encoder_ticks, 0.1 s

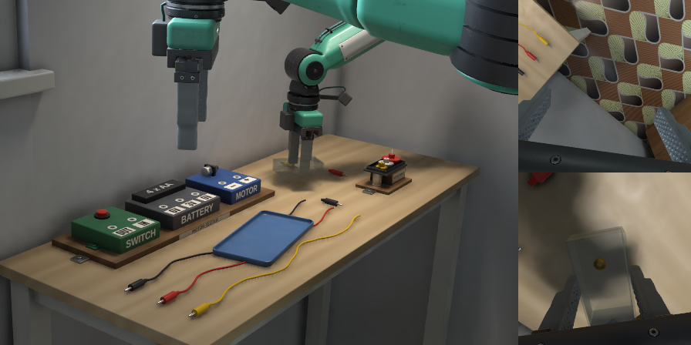R joints 34 69 -66 94 68 -63 4, 472 -496 50, 0 0 -100, -37 93 0, 52. L joints 76 47 -73 93 81 -98 44, 633 284 334, 0 0 -100, 0 100 0, 110. Torso joints 752. Base. Camera 554 1164 572, 0 -95 -31, -100 -2 5
2434,2838,1303,3116,2826,1335,2093,52,2915,2578,1221,3106,2968,938,2553,110,752,0,0,2048

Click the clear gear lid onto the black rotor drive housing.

2448,2890,1318,3184,2850,1303,2061,42,2915,2578,1221,3106,2968,938,2553,110,752,0,0,2048
